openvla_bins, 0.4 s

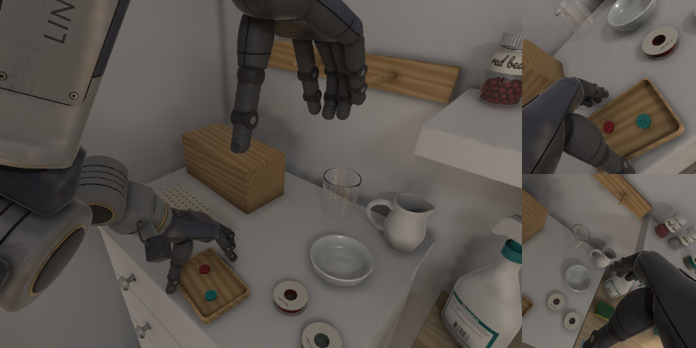R 23 -52 304, 0 85 52, 68 -38 62, 96, tips 15 -12 123, 21 106 124, 4 106 125, -13 107 122, -28 104 102. L -101 165 549, 1 85 53, -78 33 -53, 96, tips 15 12 123, 21 -106 124, 4 -106 125, -13 -107 122, -28 -104 102. Camera 453, 0 -85 -52

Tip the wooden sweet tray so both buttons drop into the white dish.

128 128 128 128 128 128 255 128 128 128 128 128 128 128 128 128 128 128 128 128 128 128 128 132 130 128 128 128 188 128 119 129 128 137 129 128 135 128 128 137 128 128 135 132
